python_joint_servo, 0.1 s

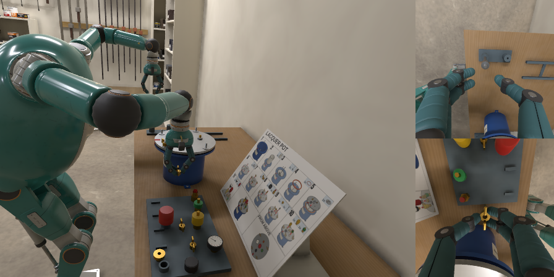R joints 78 74 -62 117 -96 84 62, 440 -250 130, 2 -1 -100, -100 2 -2, 8, tips 0 -15 145, 12 12 147, -12 9 146. L joints 94 108 -74 115 -75 83 28, 395 423 248, 1 0 -100, 100 -1 1, 34, tips 0 26 145, 12 -25 147, -12 -25 146. Torso joints 434. Base. Camera 296 -1024 561, 27 89 -37, 96 -26 9
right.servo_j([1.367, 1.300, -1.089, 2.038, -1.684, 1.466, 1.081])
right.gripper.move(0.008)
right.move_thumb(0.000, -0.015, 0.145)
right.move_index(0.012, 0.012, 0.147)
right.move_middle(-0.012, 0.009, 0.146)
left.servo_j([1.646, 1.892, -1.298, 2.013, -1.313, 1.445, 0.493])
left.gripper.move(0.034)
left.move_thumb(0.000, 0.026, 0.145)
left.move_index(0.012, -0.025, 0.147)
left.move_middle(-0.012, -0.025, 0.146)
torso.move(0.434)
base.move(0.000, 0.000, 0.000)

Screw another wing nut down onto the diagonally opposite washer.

right.servo_j([1.471, 1.240, -1.051, 2.002, -1.602, 1.570, 1.144])
right.gripper.move(0.000)
right.move_thumb(0.000, -0.008, 0.142)
right.move_index(0.012, 0.005, 0.144)
right.move_middle(-0.012, 0.005, 0.144)
left.servo_j([1.645, 1.891, -1.299, 2.012, -1.313, 1.443, 0.493])
left.move_thumb(0.000, 0.026, 0.146)
left.move_index(0.012, -0.025, 0.146)
